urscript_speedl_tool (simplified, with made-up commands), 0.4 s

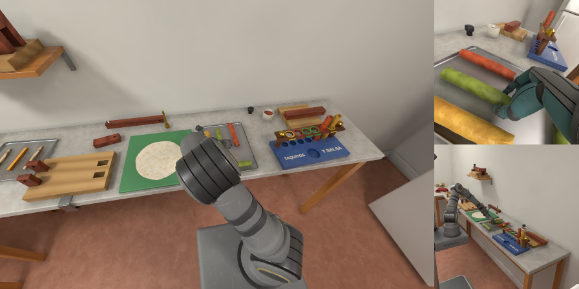R 24 610 499, -8 88 46, 98 0 17, 12, tips 13 22 104, 13 58 105, 5 36 63. Base. Head -10 50. Camera 630, 0 77 64, 100 0 0

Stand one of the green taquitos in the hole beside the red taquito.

speedl(in_tool([0.005, 0.001, -0.007, 0.00, 0.00, 0.00]), a=5)
rq_move(255)
set_thumb([0.000, 0.010, -0.002])
set_index([0.003, -0.011, -0.002])
set_middle([0.000, 0.000, -0.009])
set_base([0.000, 0.000, 0.000])
set_head([0.00, 0.00])
